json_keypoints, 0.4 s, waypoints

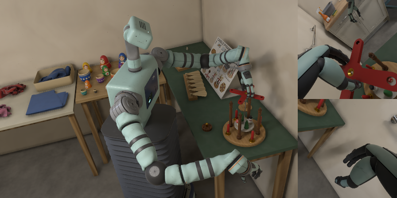R 574 -273 942, -1 0 -100, 72 70 0, 35, tips 12 15 104, 18 63 106, 4 63 105. L 536 147 1075, -1 0 -100, -49 87 1, 46, tips 13 -9 105, 18 -65 105, 4 -68 105. Base. Camera 549 -1029 1897, -35 74 -57, 93 32 -16
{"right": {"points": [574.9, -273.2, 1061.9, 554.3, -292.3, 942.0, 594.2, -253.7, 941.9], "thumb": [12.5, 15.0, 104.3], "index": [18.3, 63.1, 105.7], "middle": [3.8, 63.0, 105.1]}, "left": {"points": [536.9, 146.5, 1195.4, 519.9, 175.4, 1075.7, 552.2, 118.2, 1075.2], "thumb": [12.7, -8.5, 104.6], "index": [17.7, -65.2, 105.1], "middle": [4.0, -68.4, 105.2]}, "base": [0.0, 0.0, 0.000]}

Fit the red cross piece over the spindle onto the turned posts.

{"right": {"points": [574.8, -273.1, 1062.0, 554.4, -292.2, 942.1, 594.0, -253.8, 941.9], "thumb": [12.5, 15.1, 104.3], "index": [18.2, 63.1, 105.6], "middle": [3.8, 63.1, 105.0]}, "left": {"points": [535.2, 147.2, 1191.6, 521.7, 168.6, 1071.6, 548.7, 125.7, 1071.6], "thumb": [13.7, -29.3, 101.6], "index": [17.8, -52.2, 102.9], "middle": [3.5, -60.4, 103.8]}, "base": [0.2, 0.0, -0.001]}
